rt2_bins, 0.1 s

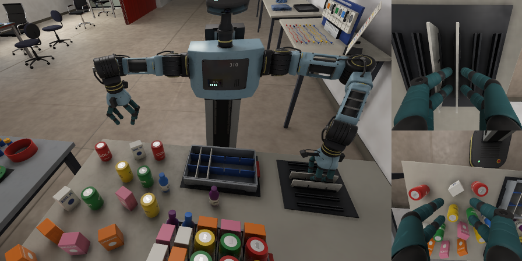R 331 -398 231, 0 0 -100, 0 100 0, 45, tips 19 -30 131, 19 31 131, -19 31 131, -19 -31 131. L 441 353 45, 0 0 -100, -100 9 0, 14, tips 18 15 131, 19 -15 131, -19 -15 131, -19 15 131. Base. Camera 937 -33 703, -75 -11 -66, -9 99 -6

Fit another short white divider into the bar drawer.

0 128 128 128 128 128 128 152 128 128 128 128 128 128 128 128 128 128 128 128 128 128 128 128 128 128 242 128 126 128 128 130 128 128 130 128 128 126 128 128 128 128
